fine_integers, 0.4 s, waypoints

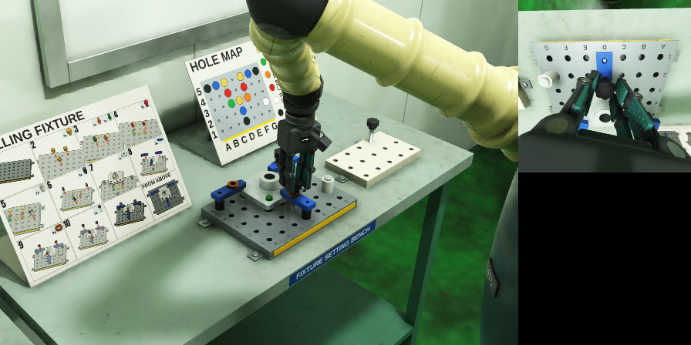R 499 -503 108, 1 -1 -100, 84 54 0, 29. Camera 488 776 913, 6 -85 -53, -100 -9 3
49916,-50325,10837,15014,27462,-92,2942

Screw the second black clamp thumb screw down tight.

49839,-50046,10842,3705,31117,-71,4442
